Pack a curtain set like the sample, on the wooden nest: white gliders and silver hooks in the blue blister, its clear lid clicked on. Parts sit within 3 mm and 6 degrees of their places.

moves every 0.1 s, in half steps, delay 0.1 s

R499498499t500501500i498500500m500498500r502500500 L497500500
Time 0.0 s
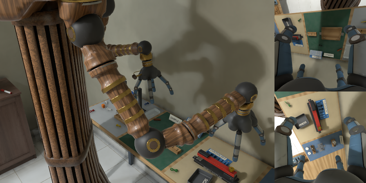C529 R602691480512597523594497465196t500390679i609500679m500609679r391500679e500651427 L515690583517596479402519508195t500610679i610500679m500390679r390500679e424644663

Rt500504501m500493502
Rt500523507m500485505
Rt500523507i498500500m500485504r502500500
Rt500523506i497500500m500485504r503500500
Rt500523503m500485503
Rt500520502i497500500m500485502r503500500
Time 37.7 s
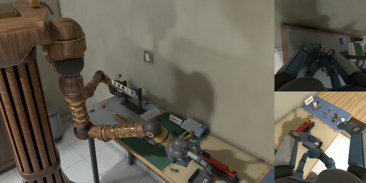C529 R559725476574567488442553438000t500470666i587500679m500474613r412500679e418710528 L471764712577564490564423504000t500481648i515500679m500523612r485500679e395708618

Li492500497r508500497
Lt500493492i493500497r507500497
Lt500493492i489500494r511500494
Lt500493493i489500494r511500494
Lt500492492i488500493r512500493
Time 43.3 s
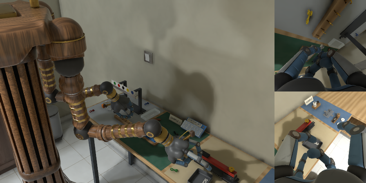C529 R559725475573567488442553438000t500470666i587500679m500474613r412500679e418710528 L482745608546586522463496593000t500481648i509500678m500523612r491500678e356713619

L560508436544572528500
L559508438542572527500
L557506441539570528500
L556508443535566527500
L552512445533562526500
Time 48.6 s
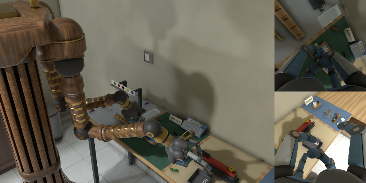C529 R559725475574567488442553438000t500470666i587500679m500474613r412500679e418710528 L489745604535585540546447571000t500481648i515500679m500523611r485500679e367714605

L429496592502470501500t500493491
L429500592500472500500
L428502594500470500500
L427502591502470501500t500493492
L428502590502472501500t500493492
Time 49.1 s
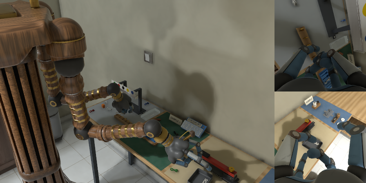C529 R559725475574567488442553438000t500470666i587500679m500474613r412500679e419710528 L469745630523585548525447581000t500481648i515500679m500524611r485500679e354713620

L431502589503472499500t500493493e455490540
L429502588504470498500t500493492e455488537
L428504589504470498500t500493491e453488532
L430508591504472498500
L431512589504472498500
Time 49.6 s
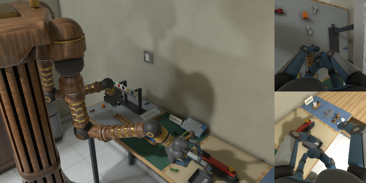C529 R559725475574567488442553438000t500470666i587500679m500474613r412500679e419711528 L450746656510583554501445584000t500481648i515500679m500523611r485500679e340709631

L431516586506472499500t500493491
L433520586507474497500
L444524576507478497500e465486511
L456528562504482498500t500493492e477490509
L475526539503490499500
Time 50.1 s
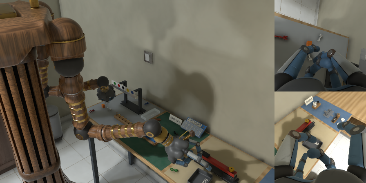C529 R559725475574567488442553438000t500470666i587500679m500474613r412500679e419710528 L432752679499581559479442579000t500481648i515500679m500524611r485500679e329706634

L490518520t500493493
L497508505t500493492
Lt500493491
hold
L498498499
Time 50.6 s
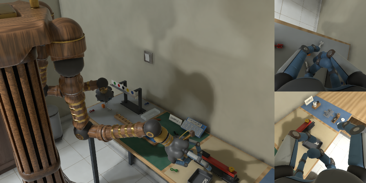C529 R559725476574567488442553438000t500470666i587500679m500474613r412500679e419711528 L430756684497580560477441578000t500481648i515500679m500523611r485500679e328705634

Lt500493491
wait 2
Lt500493492
Lt500493493
L500498496t500493493
Lt500493492
Lt500493491
hold
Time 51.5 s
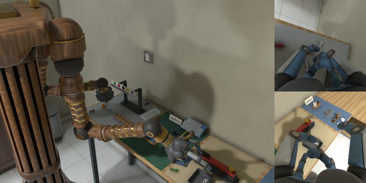C529 R559725476574567488442553438000t500470666i587500679m500474613r412500679e419711528 L430755683497580560477441578000t500481648i515500679m500523611r485500679e329705634

hold
L499506502t500493491
L498514506
L498520511
L497524512t500493492
L497524512
